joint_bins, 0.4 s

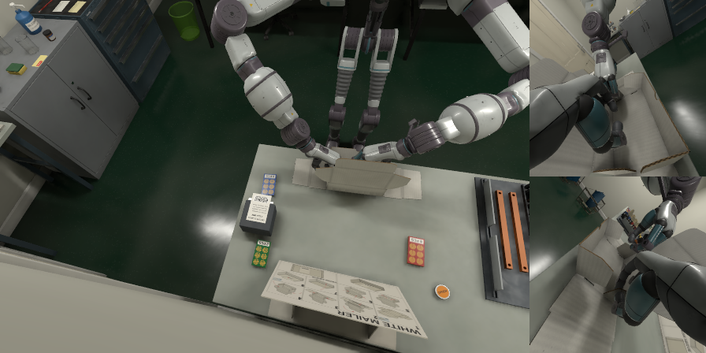R joints 120 42 -131 99 -28 10 82, 724 -96 37, 37 13 -92, 0 99 14, 0, tips 25 48 132, 31 65 134, 9 56 79. L joints 84 45 -74 103 88 -48 -32, 685 44 85, 10 -12 -99, -20 97 -14, 13, tips 24 -35 133, 26 -81 136, 8 -54 93. Torso joints 484. Base. Camera 1284 -102 1094, -43 -21 -88, -24 96 -12

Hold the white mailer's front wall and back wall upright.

130 128 127 129 128 128 129 0 128 128 128 128 128 128 128 128 128 128 128 128 129 128 128 129 29 128 128 128 128 128 128 128 128 128 128 128 128 128
